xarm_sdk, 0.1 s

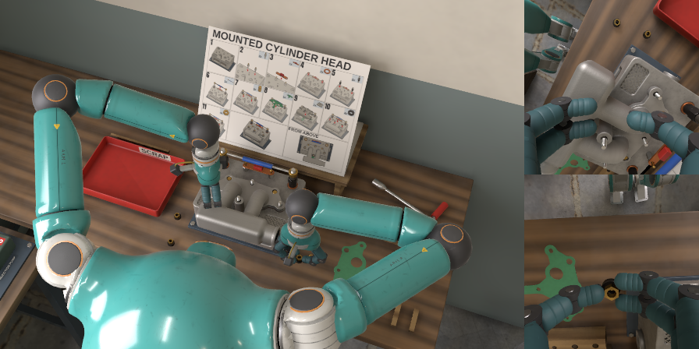R 296 -163 136, 0 0 -100, 9 100 0, 9, tips 0 -16 130, 12 11 131, -12 11 131. L 370 71 223, 0 0 -100, 92 39 0, 27, tips 0 23 129, 12 -22 131, -12 -22 130. Base. Camera -434 -298 1531, 55 17 -82, 26 -96 -2
right.set_servo_cartesian([295.7, -162.6, 135.8, 179.7, 0.3, 175.0])
right.set_gripper_position(63)
right.move_thumb(0.0, -15.6, 129.9)
right.move_index(11.5, 10.8, 130.9)
right.move_middle(-11.5, 10.6, 130.7)
left.set_servo_cartesian([369.5, 70.6, 222.7, 179.7, -0.2, 113.1])
left.set_gripper_position(185)
left.move_thumb(0.0, 23.0, 129.2)
left.move_index(11.5, -21.6, 130.9)
left.move_middle(-11.5, -21.6, 130.3)
base.move(0.0, 0.0, 0.0)

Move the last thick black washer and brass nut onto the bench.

right.set_servo_cartesian([295.7, -162.3, 108.3, 179.7, 0.3, 175.1])
right.set_gripper_position(0)
right.move_thumb(0.0, -8.6, 125.9)
right.move_index(11.5, 5.3, 128.1)
right.move_middle(-11.5, 5.5, 128.0)
left.set_servo_cartesian([375.6, 54.4, 227.0, 179.7, -0.2, 130.4])
left.set_gripper_position(186)
left.move_thumb(0.0, 23.3, 129.7)
left.move_index(11.5, -21.8, 131.0)
left.move_middle(-11.5, -21.8, 131.1)
base.move(-0.1, 0.2, 0.0)
